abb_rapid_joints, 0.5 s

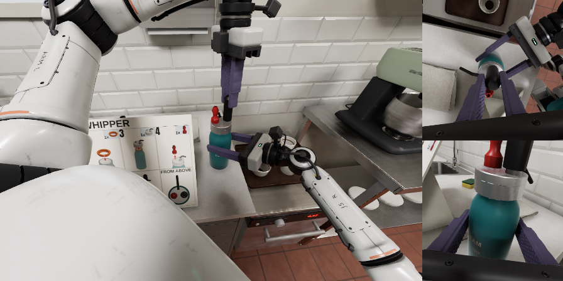R joints 56 -5 -64 66 -70 44 -64, 434 303 1020, -15 96 -21, 99 15 -1, 78. L joints 128 49 -104 90 -64 105 22, 451 282 1177, 0 -1 -100, -33 -94 1, 26. Torso joints 390. Base. Head 43 41. Camera 132 57 1367, 55 51 -66, 68 -73 0
T_ROB_R: MoveAbsJ [55.6,-5.2,-64.1,65.6,-70.3,44.2,-64.4], vmax, fine, tool0;
T_ROB_R: g_MoveTo 77.5;
T_ROB_L: MoveAbsJ [128.4,48.8,-103.7,90.0,-64.5,105.2,22.2], vmax, fine, tool0;
T_ROB_L: g_MoveTo 25.9;
Set_torso [390.3];
Set_base [0.0,0.0,0.0];
Set_head [42.7,41.4];

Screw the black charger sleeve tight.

T_ROB_R: MoveAbsJ [55.4,-5.2,-63.9,65.5,-70.1,44.4,-64.7], vmax, fine, tool0;
T_ROB_R: g_MoveTo 66.9;
T_ROB_L: MoveAbsJ [125.1,49.2,-98.9,90.1,-66.8,107.4,-44.3], vmax, fine, tool0;
T_ROB_L: g_MoveTo 16.8;
